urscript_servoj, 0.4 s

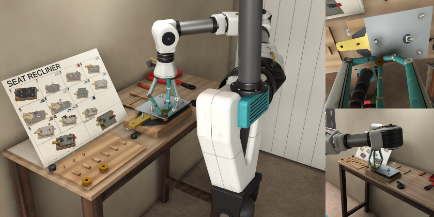R joints 123 66 -113 119 -80 87 -2, 423 -254 69, 0 -1 -100, -61 -79 1, 23, tips 0 -18 198, 16 9 199, -15 10 198. Torso joints 277. Base. Camera -307 791 708, 52 -73 -44, -81 -58 1
servoj([2.1520, 1.1451, -1.9791, 2.0693, -1.3966, 1.5226, -0.0368])
rq_move(222)
set_thumb([0.000, -0.018, 0.198])
set_index([0.016, 0.009, 0.199])
set_middle([-0.015, 0.010, 0.198])
set_torso([0.277])
set_base([0.000, 0.000, 0.0000])

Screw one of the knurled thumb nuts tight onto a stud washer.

servoj([2.1841, 1.1457, -2.0197, 2.0657, -1.3794, 1.5019, 1.0296])
rq_move(244)
set_thumb([0.000, -0.001, 0.192])
set_index([-0.010, -0.004, 0.188])
set_middle([0.006, -0.006, 0.188])
set_base([0.000, 0.000, 0.0001])
